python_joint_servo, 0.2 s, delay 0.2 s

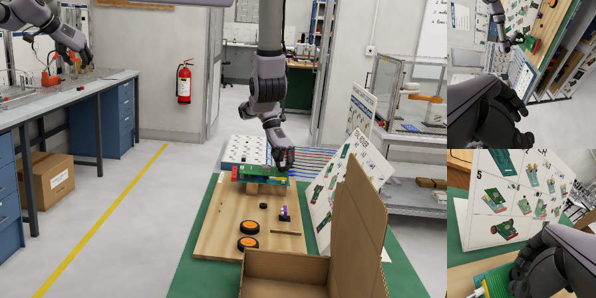R joints 3 6 67 -10 -103 154, 280 -393 114, 0 0 -100, -91 -42 -1, 22, tips 15 28 124, 22 65 126, 5 65 126, -12 43 56, -28 40 51. L joints -22 69 113 -80 41 68, 400 310 431, 65 0 -76, 14 98 11, 24, tips 15 -27 124, 22 -66 125, 5 -67 125, -11 -40 66, -27 -38 59. Torso joints 789. Base. Camera -978 39 597, 94 -16 -31, -15 -99 6
right.servo_j([0.044, 0.107, 1.169, -0.169, -1.792, 2.687])
right.gripper.move(0.022)
right.move_thumb(0.015, 0.028, 0.124)
right.move_index(0.022, 0.065, 0.126)
right.move_middle(0.005, 0.065, 0.126)
right.move_ring(-0.012, 0.043, 0.056)
right.move_little(-0.028, 0.040, 0.051)
left.servo_j([-0.383, 1.212, 1.966, -1.402, 0.713, 1.181])
left.gripper.move(0.024)
left.move_thumb(0.015, -0.027, 0.124)
left.move_index(0.022, -0.066, 0.125)
left.move_middle(0.005, -0.067, 0.125)
left.move_ring(-0.011, -0.040, 0.066)
left.move_little(-0.027, -0.038, 0.059)
torso.move(0.789)
base.move(0.000, 0.000, 0.000)

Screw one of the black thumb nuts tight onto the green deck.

right.servo_j([-0.176, 0.034, 1.349, -0.583, -1.418, 2.040])
right.gripper.move(0.027)
right.move_thumb(0.015, 0.026, 0.124)
right.move_index(0.022, 0.068, 0.125)
right.move_middle(0.005, 0.068, 0.125)
right.move_ring(-0.012, 0.042, 0.057)
right.move_little(-0.028, 0.040, 0.052)
left.servo_j([-0.382, 1.211, 1.966, -1.403, 0.714, 1.182])
left.gripper.move(0.025)
left.move_index(0.022, -0.067, 0.125)
left.move_little(-0.027, -0.037, 0.059)
